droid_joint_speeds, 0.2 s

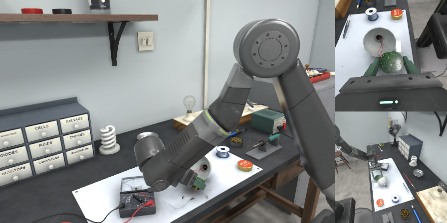R joints 43 42 93 -32 81 -30, 226 -389 33, -71 -5 -70, -6 100 -2, 67. Torso joints 290. Camera 663 102 500, -54 -77 -33, -81 58 -3

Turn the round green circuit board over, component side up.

[0.16, -0.31, 0.09, 0.32, -0.46, -0.26, 0.42, 0.000]
